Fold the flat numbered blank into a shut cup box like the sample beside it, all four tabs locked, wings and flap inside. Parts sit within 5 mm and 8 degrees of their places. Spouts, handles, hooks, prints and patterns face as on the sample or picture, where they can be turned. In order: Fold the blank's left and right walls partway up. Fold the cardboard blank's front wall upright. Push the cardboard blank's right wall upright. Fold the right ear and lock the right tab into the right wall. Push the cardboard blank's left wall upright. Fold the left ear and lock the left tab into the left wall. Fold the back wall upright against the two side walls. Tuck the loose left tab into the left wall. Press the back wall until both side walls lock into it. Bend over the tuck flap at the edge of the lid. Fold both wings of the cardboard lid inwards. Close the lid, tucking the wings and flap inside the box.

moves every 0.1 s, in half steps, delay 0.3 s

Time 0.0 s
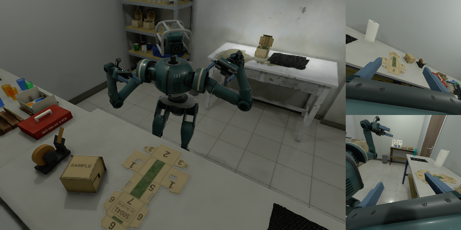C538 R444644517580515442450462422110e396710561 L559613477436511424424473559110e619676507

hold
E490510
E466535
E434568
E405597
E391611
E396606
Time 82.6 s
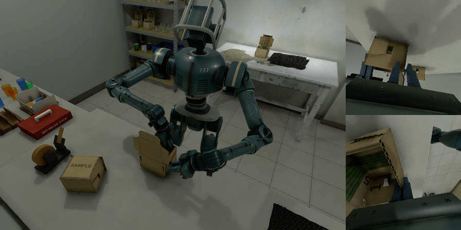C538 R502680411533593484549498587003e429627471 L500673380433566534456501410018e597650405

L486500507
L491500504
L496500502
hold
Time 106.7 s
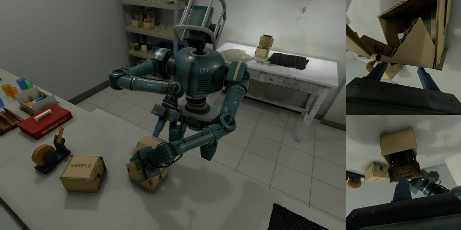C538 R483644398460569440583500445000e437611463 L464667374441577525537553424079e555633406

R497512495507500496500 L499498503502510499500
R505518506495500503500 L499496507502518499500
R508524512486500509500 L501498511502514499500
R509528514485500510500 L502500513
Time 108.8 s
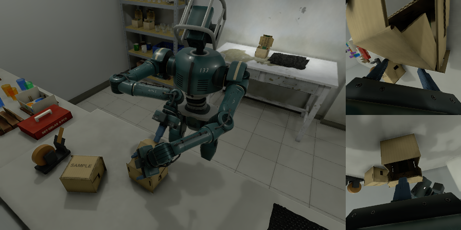C538 R483654400458565437583500444000e438616463 L464667377444577532530554421079e553632407

R494524492502500499500 L501508502
R494522492504500498500 L501510502
R494520492504500498500 L503510501
R494520492504500498500 L501514502
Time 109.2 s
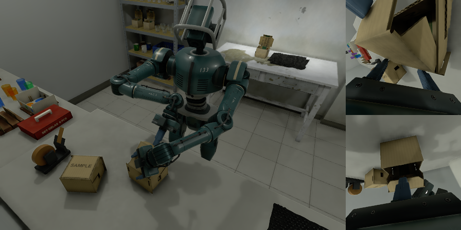C538 R482658398457565438582500443000e438619462 L464667377444576533529554421079e552632407

R492518493505500496500 L501516502
R495518494510500493500 L499518503499502498500
R496520497514500491500 L501520502
R499520498514500491500 L501522502
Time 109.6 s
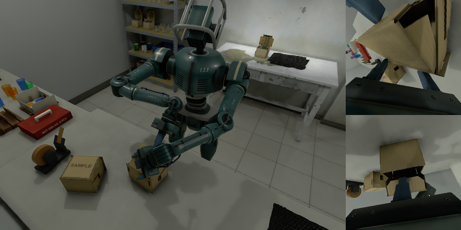C538 R482663397458567439582500443000e438621463 L464668377444576532529554421079e553633407

R499518498512500492500 L501524502
R499510498506500495500 L502524504
L502524504
R501500502 L501524502
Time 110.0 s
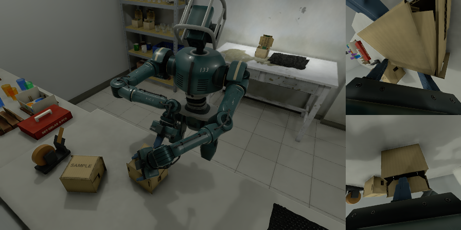C538 R481667397462574445582500443000e437623463 L464670377444576532528554421080e552633407

R503500505e498496501
R502498504e498494501 L500520500
Re498496501
hold
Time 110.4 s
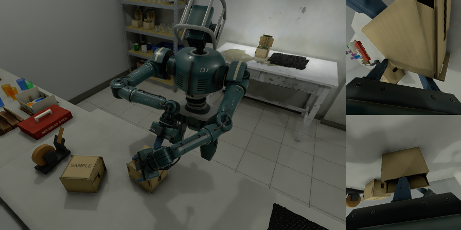C538 R482668397463577447582500443000e437624463 L464671377444576533528554421080e552634408

hold
hold
R488476512502502499500
R475452526505504496500
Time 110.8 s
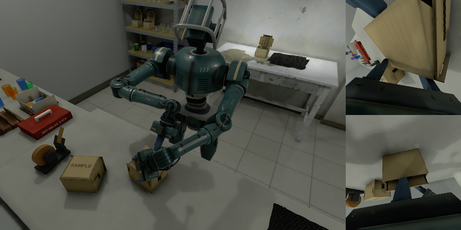C538 R482668398464577447582500443000e437623463 L464672377444576533527555421080e551634408

R455448522508504494500
R443464510508504494500
R442494490506504495500e471492527
R451522477e484504517 L500506496
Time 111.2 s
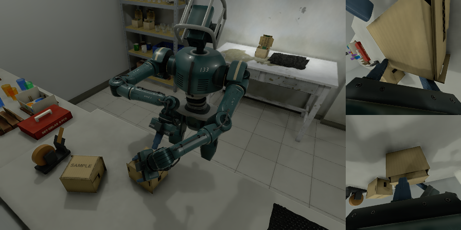C538 R480663401464578449581500442000e434621465 L464673378445576534527555421080e551634408

R474532484502500499500e493510508 L507492488
R492530497 L515474480
R502526504 L520460477
R504528505 L520456481
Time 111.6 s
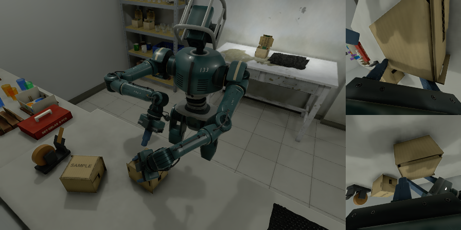C538 R468661400466582454580499440000e428619471 L464673378445576534528555421080e552634408

R504526503 L520456486
R503520501 L521458488
R502512499 L519464489
L513472494
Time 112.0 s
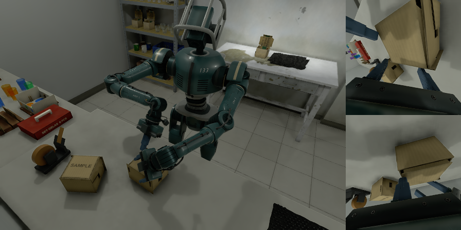C538 R468667400466582454580500440000e428622472 L468666373445577533528554421079e553631406

R500508500502500499500 L507486496
hold
hold
hold
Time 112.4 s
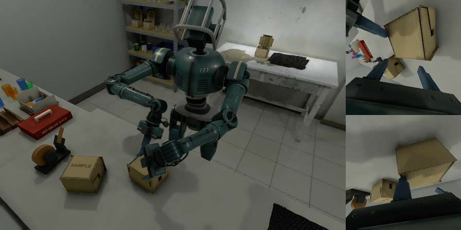C538 R468669400465581453580500440000e428623472 L472658372445577532528554421079e556628404

hold
hold
L499502498
hold
L499502498
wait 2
R494482510
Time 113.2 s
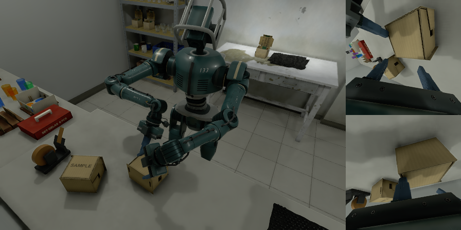C538 R468669400465582454580500440000e428623472 L472657371445577533528554421079e556627404

R483458520502500499540
R470448530500500500540
R462458541500500500540e466476541
R456470546500500500540e464480549
R454476547500500500540e461484557
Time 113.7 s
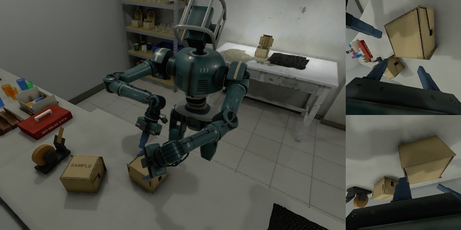C538 R465664403466582454580500440003e426621473 L472658371445577533528554421079e556628404

R460484542500500500535
R469490533
R485496519
hold
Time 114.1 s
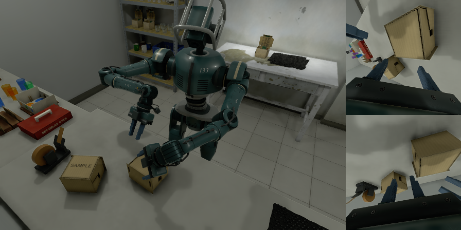C538 R456657413466582454580500440039e418617484 L472658371445577533528554421079e556628404

R500500500
hold
hold
hold
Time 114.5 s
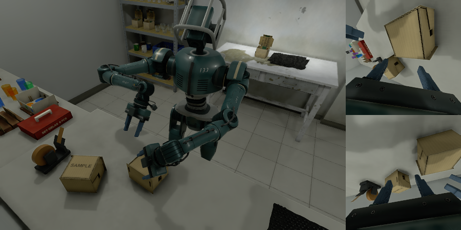C538 R453656416466582454580500440060e415617489 L472658371445577533528554421079e556627404

hold
hold
hold
hold
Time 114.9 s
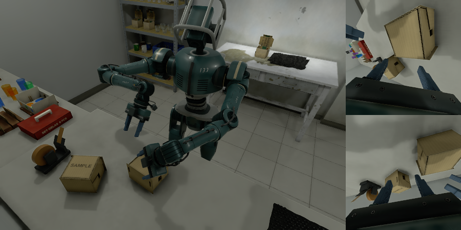C538 R453656416466582454580500440060e415617489 L472658371445577533528554421079e556627404

hold
hold
hold
hold
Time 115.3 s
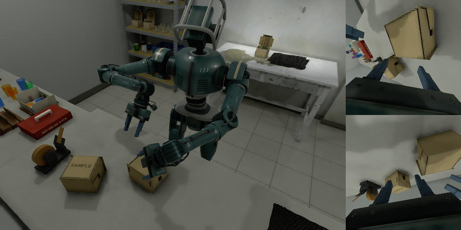C538 R453656416466582454580500440060e415617489 L472658371445577533528554421079e556627404

done
